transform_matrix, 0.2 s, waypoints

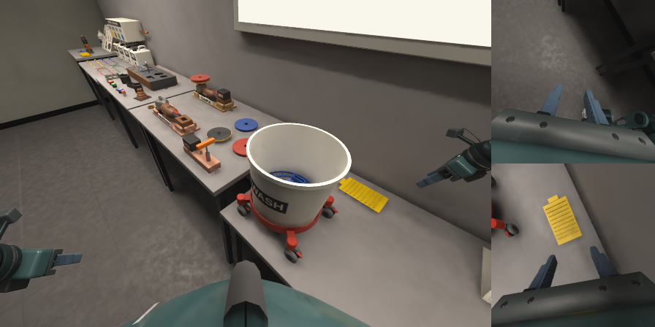R 520 -590 190, 30 18 -94, 50 -86 -1, 64. L 286 432 165, 43 1 -90, 1 -100 0, 42. Base. Head 0 42. Camera 111 -2 627, 74 0 -67, 0 -100 0
right matrix: 0.810 0.505 0.299 0.520 0.470 -0.863 0.184 -0.590 0.351 -0.008 -0.936 0.190; gripper: 0.064
left matrix: 0.904 0.010 0.427 0.286 0.007 -1.000 0.008 0.432 0.427 -0.004 -0.904 0.165; gripper: 0.042
base: 0.000 0.000 0.000
head: 0.000 0.733

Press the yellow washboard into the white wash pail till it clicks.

right matrix: 0.809 0.508 0.296 0.522 0.473 -0.862 0.184 -0.588 0.348 -0.009 -0.937 0.190
left matrix: 0.905 0.010 0.425 0.288 0.008 -1.000 0.006 0.433 0.425 -0.002 -0.905 0.164
base: 0.016 0.015 0.080
